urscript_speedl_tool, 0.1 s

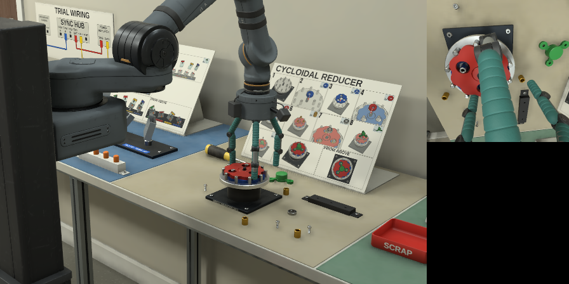R 108 578 1511, 0 100 0, 6 0 100, 112. Base. Camera 655, 0 32 95, 100 -1 0

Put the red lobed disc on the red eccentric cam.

speedl(in_tool([0.000, 0.000, 0.000, 0.00, 0.00, 0.00]), a=5)
rq_move(11)
set_base([0.000, 0.000, 0.00])
